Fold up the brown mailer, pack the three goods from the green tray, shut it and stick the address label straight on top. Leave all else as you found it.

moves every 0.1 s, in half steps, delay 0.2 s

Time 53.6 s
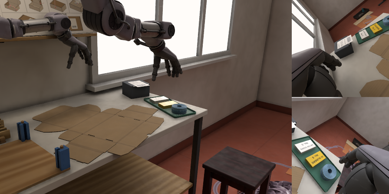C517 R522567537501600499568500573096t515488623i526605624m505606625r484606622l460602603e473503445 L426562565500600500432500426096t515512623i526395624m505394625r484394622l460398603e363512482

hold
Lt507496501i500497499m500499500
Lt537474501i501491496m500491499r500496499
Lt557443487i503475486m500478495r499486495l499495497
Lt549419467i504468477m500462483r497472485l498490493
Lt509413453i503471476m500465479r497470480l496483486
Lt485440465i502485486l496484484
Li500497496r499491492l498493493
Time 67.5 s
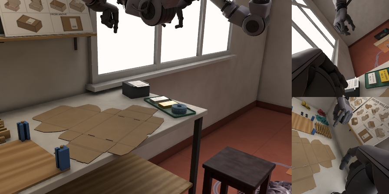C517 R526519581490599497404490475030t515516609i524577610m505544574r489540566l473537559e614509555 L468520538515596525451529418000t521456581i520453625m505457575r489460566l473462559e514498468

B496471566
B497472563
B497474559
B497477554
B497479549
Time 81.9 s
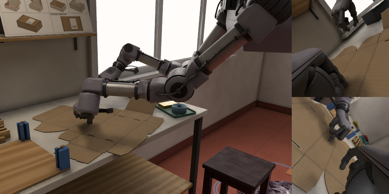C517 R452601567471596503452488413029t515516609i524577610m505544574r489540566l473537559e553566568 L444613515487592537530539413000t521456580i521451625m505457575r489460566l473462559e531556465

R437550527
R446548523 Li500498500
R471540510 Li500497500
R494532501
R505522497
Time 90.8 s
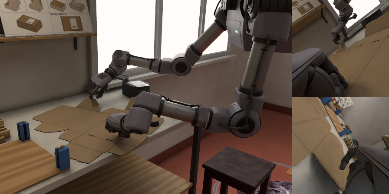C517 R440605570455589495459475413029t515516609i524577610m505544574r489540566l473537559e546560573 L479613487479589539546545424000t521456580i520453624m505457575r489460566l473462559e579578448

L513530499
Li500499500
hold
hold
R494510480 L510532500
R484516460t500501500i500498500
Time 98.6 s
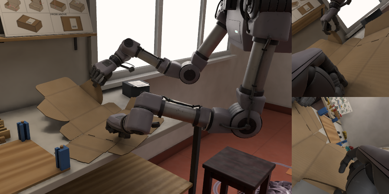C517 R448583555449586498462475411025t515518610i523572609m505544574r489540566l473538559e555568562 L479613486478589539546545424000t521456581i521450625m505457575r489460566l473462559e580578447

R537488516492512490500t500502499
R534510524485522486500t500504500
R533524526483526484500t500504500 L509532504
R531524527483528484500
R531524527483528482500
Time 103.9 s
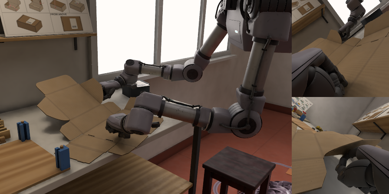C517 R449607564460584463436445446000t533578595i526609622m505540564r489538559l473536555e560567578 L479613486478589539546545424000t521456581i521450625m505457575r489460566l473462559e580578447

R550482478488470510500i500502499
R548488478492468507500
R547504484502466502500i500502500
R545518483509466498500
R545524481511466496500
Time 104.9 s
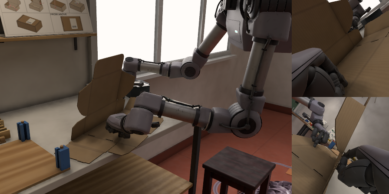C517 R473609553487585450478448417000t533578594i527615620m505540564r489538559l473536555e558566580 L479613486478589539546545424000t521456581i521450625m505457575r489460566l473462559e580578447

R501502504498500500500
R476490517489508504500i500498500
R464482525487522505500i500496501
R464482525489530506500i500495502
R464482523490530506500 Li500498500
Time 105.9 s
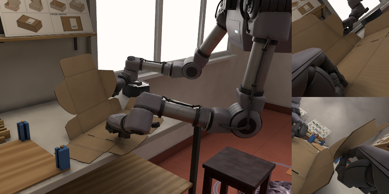C517 R457603561461578451453438438000t532578594i526610622m505540564r489538559l473536555e562566583 L479613486478589539546545424000t521456581i521450626m505457575r489460566l473462559e580578447

R537498565508522492500
R562482571506514491500 Li500499500
R570478573506510491500
R568476554506508491500
R566470515506506491500
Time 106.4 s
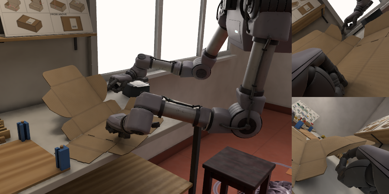C517 R467601578460584463439445443000t532578594i526610622m505540564r489538559l473536555e578567594 L479613486478589539546545424000t521456581i521450626m505457575r489460566l473462559e580578447

R565468484506504493500
R567466474506504493500 Li500498500
R567466476506502493500 Li500499500
R564466477506502493500
R553474481503502495500
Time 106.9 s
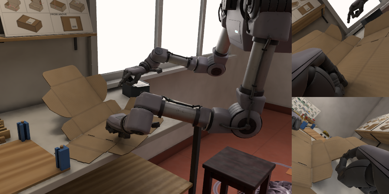C517 R484592576464588470433453442000t532578594i526610622m505540564r489538559l473536555e598565602 L479613486478589539546545424000t521456581i521450626m505457575r489460566l473462559e580578447

R529488490
hold
R502500502
hold
L503490505497500497500
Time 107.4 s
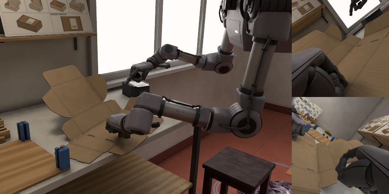C517 R491588573466590471431456442000t532578594i526610622m505540564r489538559l473536555e604563604 L479613486478589539546545424000t521456581i521450625m505457575r489460566l473462559e580578447

L500464510495500497500
L502454509493502503500i500499500
L517466489489510512500i500500501
L532482474486518519500i500501500
L539488470485520521500
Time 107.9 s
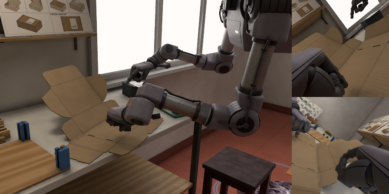C517 R491588574466590471431456442000t532578594i526610622m505540564r489538559l473536555e604563605 L482605485475591534540541418000t521456581i520453625m505457575r489460566l473462559e580578450

L537488471486520519500
L535488473486520519500
L535486473486520519500
L539486474484520519500
L538486476484520519500
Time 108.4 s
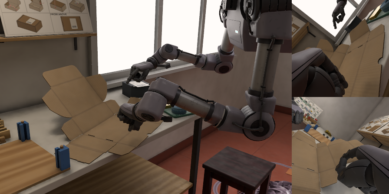C517 R491588574466590471431456442000t532578594i526610622m505540564r489538559l473536555e604563604 L491602478464589527519535408000t521456581i520453624m505457575r489460566l473462559e589578441

L538484478486520519500
L531486480488518516500
hold
L502500498500502502500
hold
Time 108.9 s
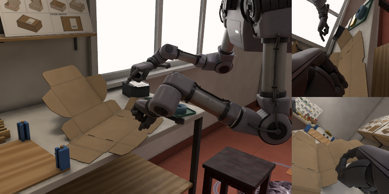C517 R492588573466590471431456442000t532578594i526610622m505540564r489538559l473536555e604563604 L499598472455586523500525403000t521456581i520453624m505457575r489460566l473462559e596577435

hold
hold
Li500499500
Lt506495503i501492502m500500504r500500501
Lt519480508i504458504m500492528r500502513l500500504
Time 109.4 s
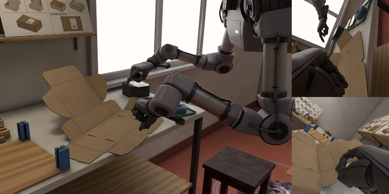C517 R491588574466590471431456442000t532578594i526610622m505540564r489538559l473536555e604563604 L499598472455586523499526403000t521456581i520453624m505457575r489460566l473462559e596577434

Lt529466506i507428492m500451550r499478545l499495525
Lt528458497i508419471m500407532r495428549l493462544
Lt515460486i506448471m500407500r491398514l485425527
Lm500444480r492420484l485426501
Lt498489493i501495495
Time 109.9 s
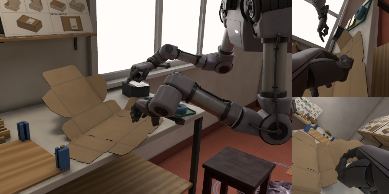C517 R491588574466590471431456442000t532578594i526610622m505540564r489538559l473536555e604563604 L499598472455586523500526403028t560404580i530362602m505361615r482375613l462407604e596577434

Lt497498500i500502502m500502502r499492493l497488490
Lt497507509i499510510m500546519r502521515l500502501
Lt491514515i497522517m500595499r507575518l509540514
Lt482519515i497526517m500594458r509601479l516575495
Lt481515509m500554442r506575443l514571462
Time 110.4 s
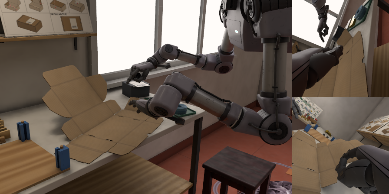C517 R491588574466590471431456442000t532578594i526610622m505540564r489538559l473536555e604563604 L499598472455586523500526403002t554405585i529371610m505406626r483388618l459394598e596577434

Lm500514462l507537452
Lt494505503l501508473
Lt497503502m500500493r500500494l500500493
Lt498501501m500499495r500499496l500499496
Rt503502500i501505498m500499505r500500501 Lt499501500
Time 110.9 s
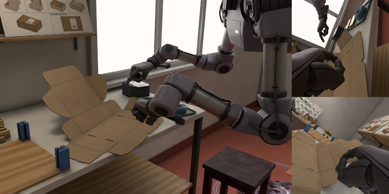C517 R491588574466590471431456442000t532578594i526610622m505540564r489538559l473536555e604563604 L499598472455586523500526403000t534422595i527389621m505460566r489463561l473464558e596577434

Rt514508498i501512494m500502530r501497516l500499504 Lt499500499
Rt520515492i503524485m500540560r499518551l500503527
Rt518520484i503524481m500599542r495571557l493536549
Rt508517483i502516486m500604508r491605521l485576532
Rt499511489i501507493m500566481r492582491l484576504
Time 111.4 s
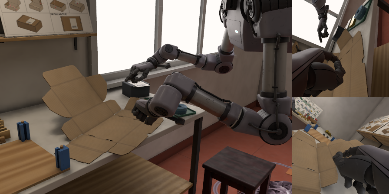C517 R491588574466590471431456442000t554592587i529633608m505582627r488557612l473541586e604563604 L499598472455586523500526403000t532422594i527389621m505460564r489462558l473463554e596577434

Rt500504495i501505495
Rt502498501i499496505m500498501r499506495l497512492
Rt501487508i496466524m500466516r502482511l501497503
Rt493473512i493433529m500417505r506436514l507467513
Rt481461509i492423517m500409469r508409481l514432497
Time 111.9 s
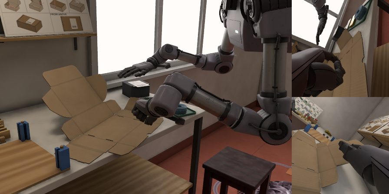C517 R491588574466590471431456442019t557599579i529631610m505636616r481633608l457614592e604563604 L499598472455586523500526403000t532422594i527389621m505460564r489462558l473463554e596577434

Rt468455498i494441501m500441452r505428449l513433470
Rt473467495m500480466r502468455l508460460
Rt485482497i499487496
Rt493498494i500497499m500498494r500500494
Rt499499497i500498500r500501495l500500495
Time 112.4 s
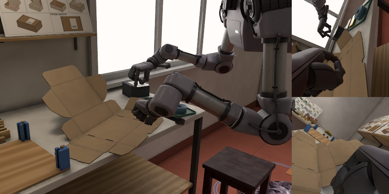C517 R491588574466590471431456442000t523545584i521549625m505544579r489539571l473537565e604563604 L499598472455586523500526403000t532422594i527389621m505460564r489462558l473463554e596577434

Rt499499498i500499500l500500496 B497507491
Ri500499500m500500499 B491521475
B485535459
B481544449
B480546446
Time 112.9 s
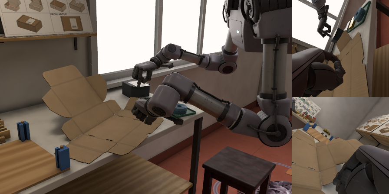C517 R499588573464590474428456447000t521544581i520547624m505543574r489540566l473537560e613563596 L500598472456586526493526404000t532422594i527389621m505460564r489462558l473463554e594577427

B483540453
L497500503500500500500 B488529466
B494514484
hold
hold
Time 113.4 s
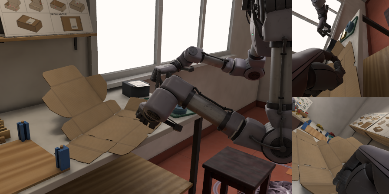C517 R517588566461590479421455459000t521544581i520547624m505543574r489540566l473537560e633563573 L503598466461586532479525406000t532422594i527389621m505460564r489462558l473463554e589577409

hold
hold
hold
hold
hold
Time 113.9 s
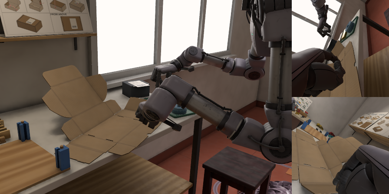C517 R517588567461590479421456458000t521544581i520547624m505543574r489540566l473537560e633563574 L502598467461586532479525406000t532422594i527389621m505460564r489462558l473463554e589577410

hold
R464504478503494503500 L504506501499502504500
R427508458507488508500 L506512501500502508500
R412508446507486508500 L502514498500502510500
R415510449507486508500 L506514501500502510500
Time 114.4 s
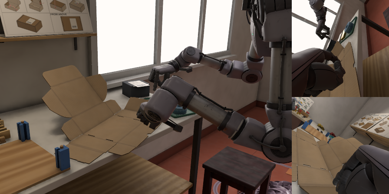C517 R509589563459589480424454454000t521544581i520547624m505543574r489540566l473537560e623570565 L503600467459585532477524406000t532422594i527389621m505460564r489462558l473463554e591577410

R417508449507486508500 L509516504500504510500
R417508449508486508500 L507516504500504510500
R413508446508486508500 L506516501500502510500
R415508451507486508500 L508514502500502510500
R417508451507486508500 L509514504500504510500
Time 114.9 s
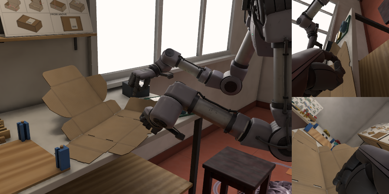C517 R486592548456587479435453441000t521544581i520547624m505543574r489540566l473537560e594574544 L504603468451581533473521406000t532422594i527389621m505460564r489462558l473463554e596577412

R418508451508488508500 L507514504500504510500
R417510449508488508500 L506514501500502510500
R415510449507486508500 L508516502500502510500
R415508451507486508500 L507516504500504510500
R422510456507488508500 L505516503500504508500
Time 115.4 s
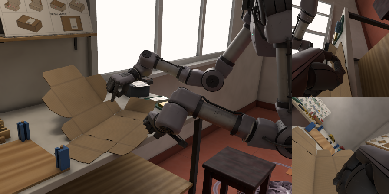C517 R462595534452585478447452430000t521544581i520547624m505543574r489540566l473537560e571566535 L506607469444576534468518407000t532422594i527389621m505460564r489462558l473463554e601576414

R446524474505492505500 L495522505
R474536496 L482526508
R490532508 L483518511
R496524507 L488510508
R497520503 L491506504
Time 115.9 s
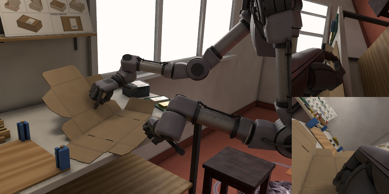C517 R449601528451584478453453425000t521544581i520547624m505543574r489540566l473537560e557556535 L504613471442574535466517408000t532422594i527389621m505460564r489462558l473463554e600576415

R497516503 L489506506
R499508504 L481502510
R500504502 L475502513
L473502512
R500498498 L473500511
